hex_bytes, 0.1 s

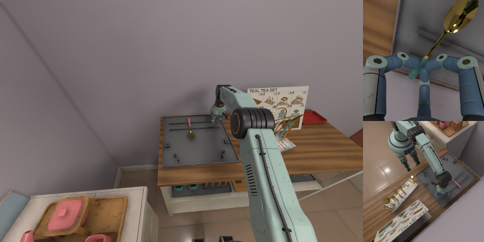R 241 617 660, 3 99 14, -100 2 6, 5, tips 0 -15 132, 9 6 130, -4 5 131. Base. Head -3 44. Camera 673, 0 69 72, 100 0 0

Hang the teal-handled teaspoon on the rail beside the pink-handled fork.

8497A579583876793CFFF800800800800800800800800800800800800800800
